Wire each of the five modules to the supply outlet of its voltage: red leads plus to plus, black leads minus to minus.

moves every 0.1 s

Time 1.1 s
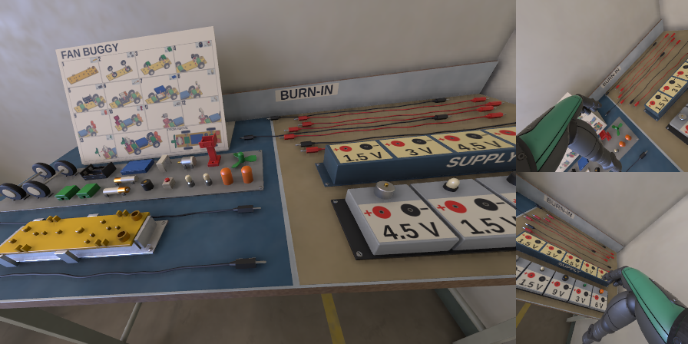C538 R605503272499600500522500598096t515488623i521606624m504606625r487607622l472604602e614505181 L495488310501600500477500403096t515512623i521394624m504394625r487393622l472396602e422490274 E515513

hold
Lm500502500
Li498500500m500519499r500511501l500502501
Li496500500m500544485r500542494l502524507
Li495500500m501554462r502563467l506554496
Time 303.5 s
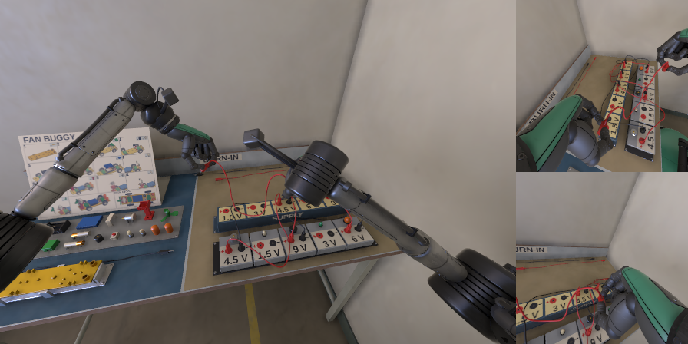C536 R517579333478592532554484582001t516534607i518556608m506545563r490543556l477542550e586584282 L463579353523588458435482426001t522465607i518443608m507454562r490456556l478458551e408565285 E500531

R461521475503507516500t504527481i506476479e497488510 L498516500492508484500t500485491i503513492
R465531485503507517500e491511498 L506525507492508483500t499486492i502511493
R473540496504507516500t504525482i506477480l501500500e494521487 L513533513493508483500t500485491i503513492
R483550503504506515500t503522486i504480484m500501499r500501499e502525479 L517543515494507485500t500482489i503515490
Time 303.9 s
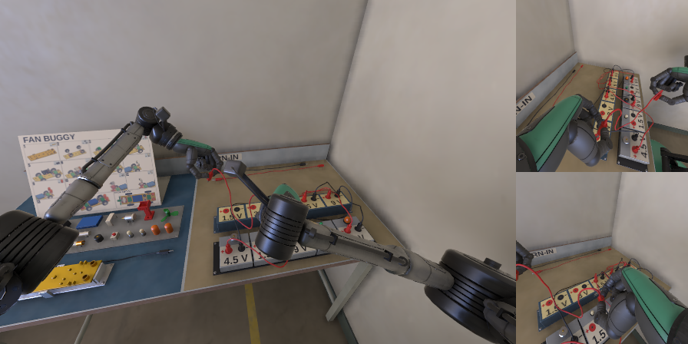C536 R503593329462584540565493576001t516534607i519556608m506545563r490543556l478542550e584585282 L467590356537576446424492436001t521465607i518443608m507454562r490456556l478458551e415569287 E500531

R490553506504505513500t503517490i504483488m500501498r500501498l500501499e507522477 L517547515495506487500t501480487i504517488
R496548505503504510500r500501499 L512544510496504491500t501477485i505520486
R499539504502503507500t503520488i504481486m500499500 L506537507497503494500t501475482i505522483
R500533502501502504500t503522485i505480484m500500501r500500501l501499501 L502532504499501496500t502473480i506524481
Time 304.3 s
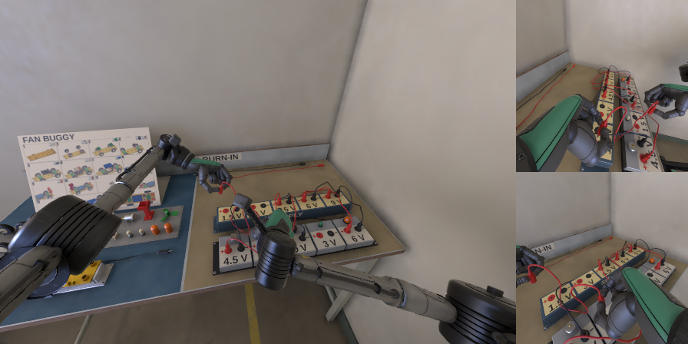C536 R501611331454576545569499572001t517534607i519556608m506545562r490544555l477543550e587592273 L471606360543567440419499441001t521465607i518443608m507454562r490456556l478458551e429568293 E500531

R500531501501501502500t503518489i504483488 L501525501500501498500e534476513
R500526501t502513492i503487491r500500499l501500500 L500515499e522482509
R500515501t502513493r500500499 Lt501473479e510490504
L499501500
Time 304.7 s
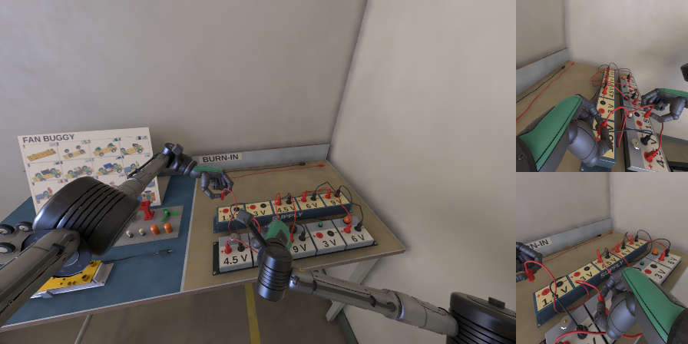C536 R500619331453576546570500572002t517534607i518556608m506546562r490544555l478542550e587595270 L472612360544567440419500441001t521465607i518443608m507454562r490456556l478458551e438561297 E500531

Rr500500501l500500501 Lt500477484i505521485r500500499l500500499
Lt500481487i504517488m500500499r500499498
Lt499485490i503514491l500499499
Lt499487491i503512492
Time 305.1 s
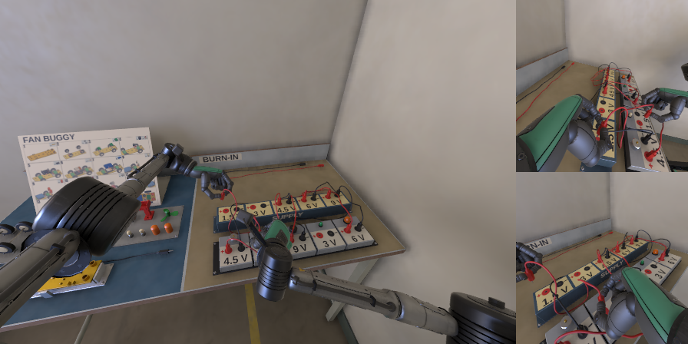C536 R500619331453576546570500572002t517534607i518556608m506546562r490544556l478542551e587595270 L472612360544567440419500441001t520465607i518443609m507454561r490456555l477457550e438561297 E500531

R501499500 Lm500500501r500501500l501500500
hold
hold
hold
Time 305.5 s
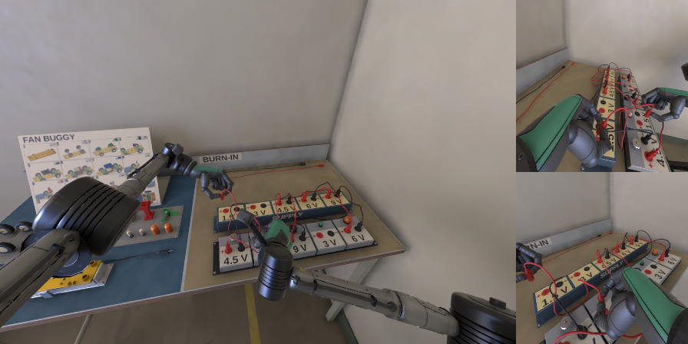C536 R501619331453576546570500572002t517534607i518556608m506546562r490544556l478542551e588595270 L472612360544567440419500441001t519465606i518443608m507454562r490457555l478458550e438561297 E500531

hold
hold
hold
hold
